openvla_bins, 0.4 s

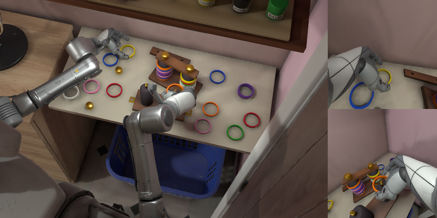R 43 -62 1316, -21 -27 94, 97 -20 15, 38, tips 12 11 134, 16 83 135, 7 47 77, -11 43 68. L -146 -242 1528, 68 31 66, 7 88 -48, 45, tips 12 -8 134, 16 -93 136, 7 -47 80, -11 -44 71. Base. Camera 1287, 2 -45 -89

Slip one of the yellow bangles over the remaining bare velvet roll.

127 149 168 128 128 128 85 128 128 128 128 128 128 128 128 128 128 128 128 128 128 128 128 128 128 111 128 128 128 128 128 128 128 128 128 128 128 128 128 128 128
